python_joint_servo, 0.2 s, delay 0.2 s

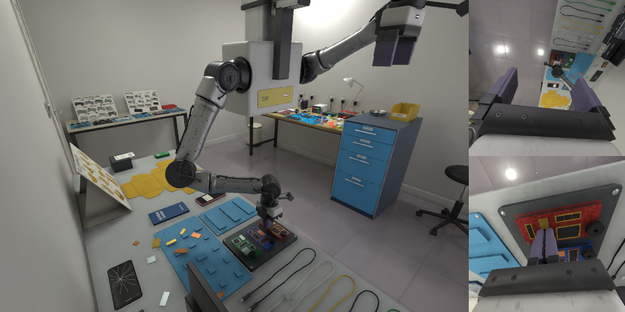R joints -1 36 -50 114 22 -84 -37, 253 -183 836, 0 1 -100, 100 2 0, 2. L joints 117 6 -92 76 116 -97 71, 508 -52 1435, 0 0 -100, 0 -100 0, 94. Torso joints 528. Base. Camera 752 -704 1449, -74 54 -40, 59 80 -2
right.servo_j([-0.018, 0.630, -0.870, 1.989, 0.380, -1.472, -0.648])
right.gripper.move(0.002)
left.servo_j([2.041, 0.104, -1.613, 1.321, 2.025, -1.692, 1.235])
left.gripper.move(0.094)
torso.move(0.528)
base.move(0.000, 0.000, 0.000)

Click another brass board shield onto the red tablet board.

right.servo_j([-0.083, 0.666, -0.789, 2.083, 0.388, -1.522, -0.544])
right.gripper.move(0.030)
left.servo_j([2.041, 0.103, -1.613, 1.320, 2.025, -1.691, 1.236])
